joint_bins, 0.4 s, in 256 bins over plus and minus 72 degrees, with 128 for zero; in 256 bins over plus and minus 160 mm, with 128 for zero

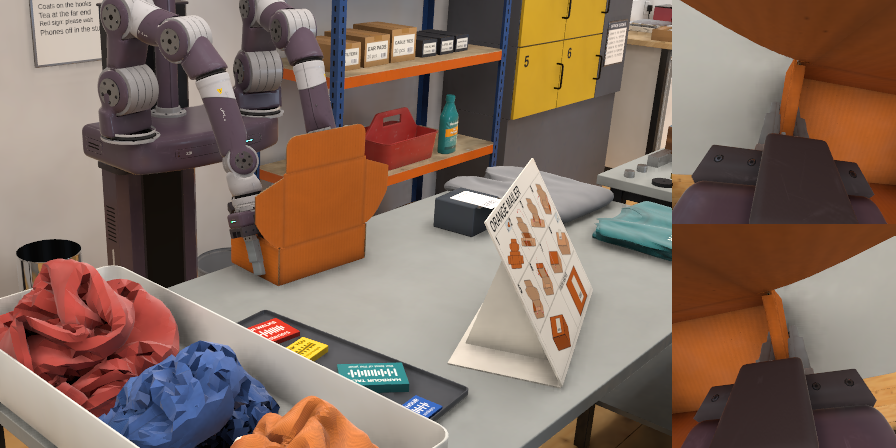R joints -10 5 85 66 -55 7 69, 450 -140 23, 36 -3 -93, -8 -100 0, 16. L joints -16 9 81 64 -47 6 57, 463 94 25, 38 -3 -93, -8 -100 0, 14. Torso joints 716. Base. Camera 1691 -1250 731, -64 68 -34, 72 69 3

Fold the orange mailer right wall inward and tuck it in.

128 128 129 126 128 128 128 31 128 128 128 128 128 128 128 32 128 128 128 128
